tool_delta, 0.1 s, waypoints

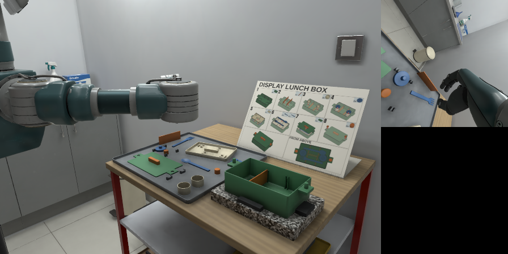R -87 309 1102, 35 87 36, -64 -6 76, 24, tips 14 28 124, 24 66 125, 7 66 125, -10 40 66, -21 39 59. Base. Camera 434, -1 30 95, 100 4 0

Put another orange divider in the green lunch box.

R518545550500500501499t500500500i500499500m500500500r500500500l500500499 B499499500
